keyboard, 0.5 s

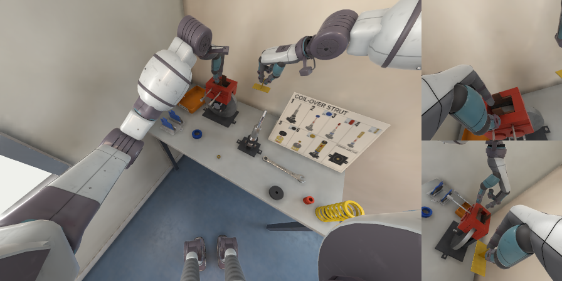R 230 367 547, 5 96 27, -78 -14 62, 0, tips 21 47 153, 25 66 155, 9 54 84. L 36 400 622, 13 99 6, -31 10 -95, 12, tips 21 -35 154, 23 -80 155, 8 -55 93. Base. Camera 716, 0 84 54, 100 0 0

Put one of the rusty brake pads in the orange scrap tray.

L> d8 f4 w6
